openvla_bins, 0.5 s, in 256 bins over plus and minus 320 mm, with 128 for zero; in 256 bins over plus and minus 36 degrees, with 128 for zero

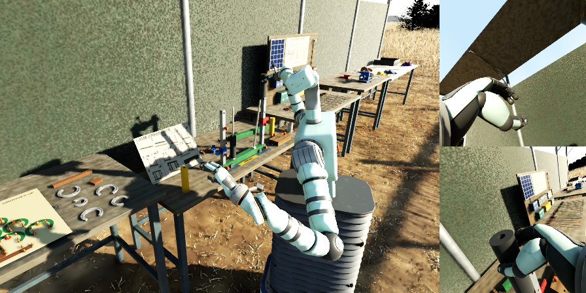R 295 -443 1812, -82 27 51, 40 -37 84, 35, tips 12 15 104, 20 62 105, 5 64 106. L -40 83 861, -70 -7 71, 41 78 47, 33, tips 13 -17 104, 20 -62 105, 6 -62 105. Base. Camera 883, -2 -91 -41

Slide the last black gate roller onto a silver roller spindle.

120 134 125 123 129 125 65 128 128 128 128 128 128 128 128 128 128 128 128 128 128 128 104 128 128 128 128 128 128 128 128 128 128 128 128
